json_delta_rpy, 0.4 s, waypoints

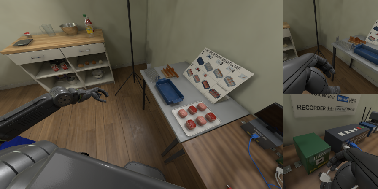R 319 -651 59, 48 -19 -86, -45 -89 -6, 33, tips 12 17 104, 20 62 105, 6 62 105, -8 34 56, -18 33 50. L 409 310 205, 14 -64 -76, -97 -25 4, 27, tips 12 -19 105, 20 -59 105, 5 -59 105, -8 -34 55, -18 -33 50. Base. Camera 126 20 637, 63 16 -76, 25 -97 0

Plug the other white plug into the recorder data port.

{"right": {"position": {"x": -3.8, "y": -9.2, "z": -42.0}, "rotation": {"roll": 0.0, "pitch": 0.0, "yaw": -0.5}, "thumb": {"thumb_x": 0.3, "thumb_y": 0.2, "thumb_z": 0.0}, "index": {"index_x": 0.2, "index_y": 0.2, "index_z": 0.1}, "middle": {"middle_x": 0.0, "middle_y": -0.4, "middle_z": 0.0}, "ring": {"ring_x": 0.0, "ring_y": 0.0, "ring_z": 0.4}, "little": {"little_x": 0.3, "little_y": 0.1, "little_z": 0.1}}, "left": {"position": {"x": -0.5, "y": -0.3, "z": 0.3}, "rotation": {"roll": -0.4, "pitch": 0.4, "yaw": 0.2}, "thumb": {"thumb_x": 0.1, "thumb_y": 0.4, "thumb_z": 0.0}, "middle": {"middle_x": 0.0, "middle_y": -0.8, "middle_z": -0.1}, "ring": {"ring_x": 0.0, "ring_y": 0.0, "ring_z": -0.7}, "little": {"little_x": 0.1, "little_y": -0.1, "little_z": 0.0}}, "base": {"forward": 0.2, "left": 0.4, "turn_left": 0.1}}
